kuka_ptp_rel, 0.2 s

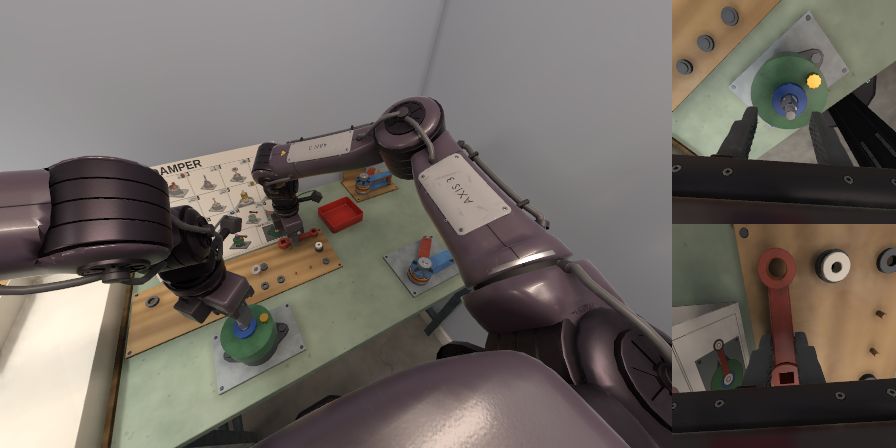R joints 103 13 -125 68 -65 23 56, 587 -111 33, 0 0 -100, -100 -1 0, 20. L joints 129 26 -109 126 -68 27 -36, 356 62 169, 0 0 -100, -71 -71 0, 51. Torso joints 727. Base. Camera 130 -35 571, 62 -30 -73, -44 -90 0

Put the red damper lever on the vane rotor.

R: PTP_REL {A1 3.76, A2 1.67, A3 2.92, A4 5.47, A5 -3.33, A6 0.01, A7 2.45}
R: GRIP(0.0)
L: PTP_REL {A1 1.29, A2 2.01, A3 -2.45, A4 -3.12, A5 -1.00, A6 1.25, A7 -10.50}
L: GRIP(42.8)
